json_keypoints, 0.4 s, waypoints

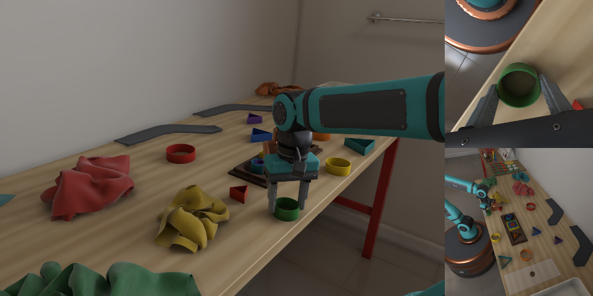R 243 -188 26, 0 0 -100, 86 50 0, 59. Camera 161 527 462, 29 -87 -39, -94 -33 3
{"arm": {"points": [243.2, -188.4, 145.9, 209.3, -208.4, 25.8, 277.6, -168.5, 25.9]}}

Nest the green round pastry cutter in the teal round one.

{"arm": {"points": [248.3, -197.4, 167.6, 215.4, -216.8, 47.4, 282.2, -177.9, 47.7]}}
